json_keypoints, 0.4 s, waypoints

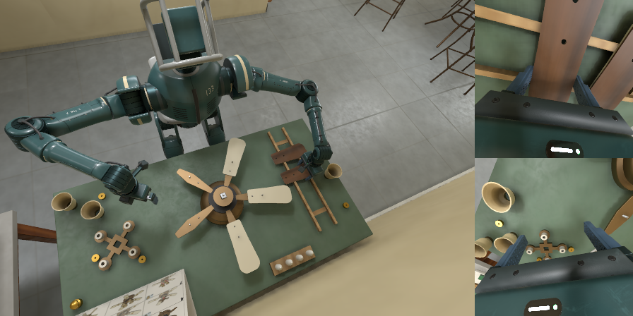R 381 -298 196, 0 0 -100, 56 83 0, 110. L 461 446 22, 0 0 -100, -100 0 0, 76. Base. Camera 681 -127 1024, -36 25 -90, 37 92 11
{"right": {"points": [381.0, -299.1, 315.7, 344.2, -352.3, 195.6, 417.2, -244.7, 195.9]}, "left": {"points": [461.6, 445.9, 142.4, 413.5, 446.0, 22.5, 509.4, 446.2, 22.4]}, "base": [0.0, 0.0, 0.000]}

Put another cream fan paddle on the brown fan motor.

{"right": {"points": [381.9, -291.3, 317.4, 349.2, -326.6, 194.4, 414.1, -238.0, 201.0]}, "left": {"points": [461.7, 445.8, 147.4, 418.6, 446.0, 27.5, 504.4, 446.2, 27.4]}, "base": [-0.1, 0.1, 0.000]}
